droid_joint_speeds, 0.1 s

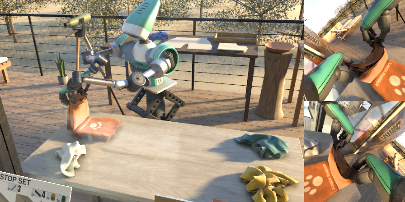R joints 92 14 -76 98 40 -105 90, 539 32 1022, 14 -1 -99, 94 -31 14, 4, tips 16 40 124, 22 59 127, 6 58 126, -13 51 122, -27 51 109. L joints 85 17 -40 44 86 -90 -58, 648 107 1019, -1 -12 -99, -20 97 -12, 1, tips 18 -41 124, 22 -57 127, 4 -56 125, -13 -49 122, -27 -52 109. Torso joints 234. Base. Camera 1156 1541 1733, -54 -72 -45, -79 61 -4

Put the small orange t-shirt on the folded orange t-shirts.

[0.01, -0.10, -0.23, 0.02, 0.00, 0.05, 0.24, 1.00, 0.000, 0.000, 0.000, 0.000, 0.000, 0.000, 0.000, 0.000, 0.000, 0.000, 0.000, 0.000, 0.000, 0.000, 0.000, -0.32, 0.24, 0.10, 0.42, 0.07, 0.07, 0.01, 1.00, 0.000, 0.000, 0.000, 0.000, 0.000, 0.000, 0.000, 0.000, 0.000, 0.000, 0.000, 0.000, 0.000, 0.000, 0.000, 0.002, 0.000, 0.000, 0.00]
